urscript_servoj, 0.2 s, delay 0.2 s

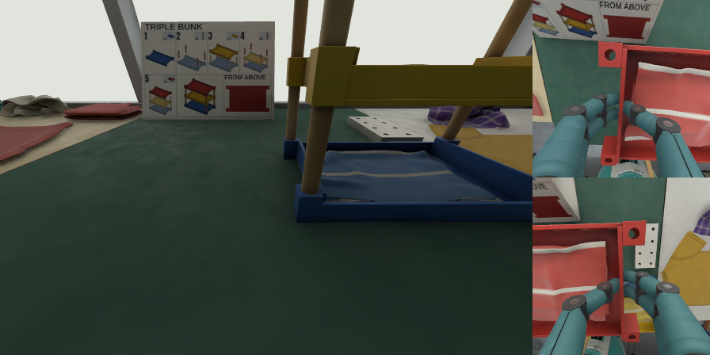R joints 147 45 -120 46 -46 95 -68, 631 -187 298, 0 0 -100, 1 -100 0, 0, tips 0 -8 145, 12 9 146, -12 8 146. L joints 136 27 -78 27 -79 109 -59, 634 67 298, 1 0 -100, -1 -100 0, 0, tips 0 8 145, 12 -8 146, -12 -8 146. Torso joints 398. Base. Head 0 32. Camera 187 0 146, 85 0 -53, 0 -100 0
servoj([2.5626, 0.7828, -2.0882, 0.8000, -0.7981, 1.6626, -1.1856]) # right
rq_move(255) # right
set_thumb([0.000, -0.008, 0.145]) # right
set_index([0.012, 0.009, 0.146]) # right
set_middle([-0.012, 0.008, 0.146]) # right
servoj([2.3714, 0.4730, -1.3611, 0.4749, -1.3821, 1.8973, -1.0269]) # left
rq_move(255) # left
set_thumb([0.000, 0.008, 0.145]) # left
set_index([0.012, -0.008, 0.146]) # left
set_middle([-0.012, -0.008, 0.146]) # left
set_torso([0.398])
set_base([0.000, 0.000, 0.0000])
set_head([0.0011, 0.5577])

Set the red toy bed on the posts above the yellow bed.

servoj([2.6844, 0.9941, -2.0747, 1.1413, -0.8450, 1.6373, -1.0672]) # right
set_thumb([0.000, 0.011, 0.134]) # right
set_index([0.012, -0.007, 0.138]) # right
set_middle([-0.012, -0.008, 0.139]) # right
servoj([2.3947, 0.6063, -1.3288, 0.8729, -1.2785, 1.8977, -0.7305]) # left
set_thumb([0.000, -0.012, 0.134]) # left
set_index([0.012, 0.007, 0.139]) # left
set_middle([-0.012, 0.007, 0.139]) # left
